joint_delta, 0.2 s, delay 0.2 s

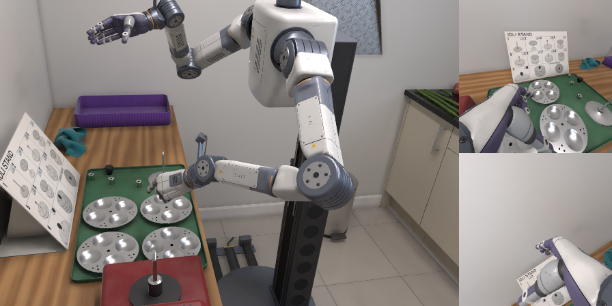R joints 45 31 -30 132 22 -80 112, 562 -83 555, 51 78 -35, 84 -54 1, 96, tips 15 -12 123, 21 106 124, 4 106 125, -13 107 122, -28 104 102. L joints 5 61 -48 122 19 -27 82, 401 149 163, 0 -62 -79, -100 0 0, 72, tips 15 12 123, 15 -105 124, 6 -44 75, -10 -40 67, -21 -39 60. Torso joints 879. Base. Camera 466 1201 862, -20 -86 -48, -98 19 6

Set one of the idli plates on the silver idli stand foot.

R500500500500500500500484i495500500m501445477r501452490l503467506 Lt500500500i500500501m500500500r500500500l500500500 B500500500
